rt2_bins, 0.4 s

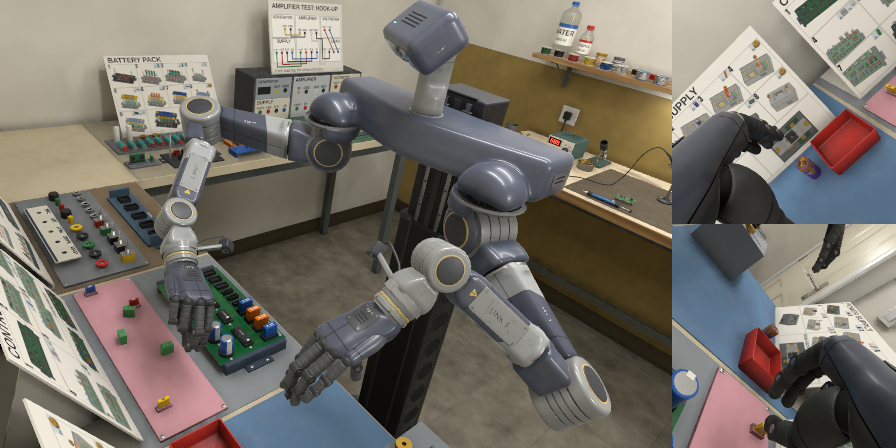R 517 -26 96, 33 35 -88, 3 93 38, 14, tips 15 31 124, 24 59 125, 6 59 125, -10 40 66, -21 39 59. L 440 234 192, 19 -4 -98, -96 20 -20, 96, tips 15 12 123, 21 -106 124, 4 -106 125, -13 -107 122, -28 -104 102. Base. Camera 832 599 741, -62 -62 -48, -75 64 14

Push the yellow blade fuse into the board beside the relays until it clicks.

0 171 150 116 67 178 150 234 128 130 127 128 128 128 128 128 128 128 128 128 128 129 127 128 129 128 128 128 128 0 128 128 128 128 128 128 128 128 128 128 128 128 128 128 128 128 128 128
